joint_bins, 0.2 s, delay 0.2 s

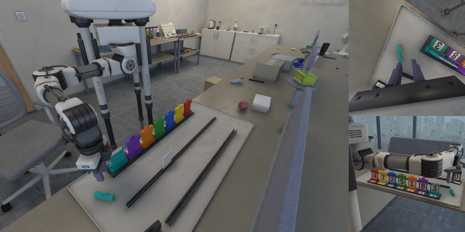R joints 68 92 -88 90 92 -93 -45, 751 -223 110, -1 0 -100, -91 40 1, 26. Torso joints 578. Base. Camera 1147 -172 567, -73 39 -56, 46 89 2

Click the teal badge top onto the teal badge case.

126 123 124 124 124 133 134 59 128 128 128 128
